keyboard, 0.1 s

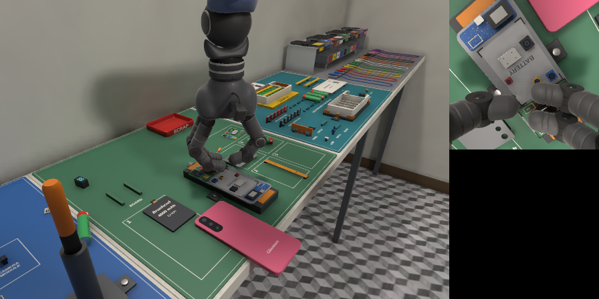R 5 311 495, 1 100 0, -98 1 -21, 9, tips 0 -17 158, 15 15 160, -15 15 160. Base. Camera 349, 0 49 87, 100 -1 0

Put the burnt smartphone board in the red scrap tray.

> a5 w1 e8
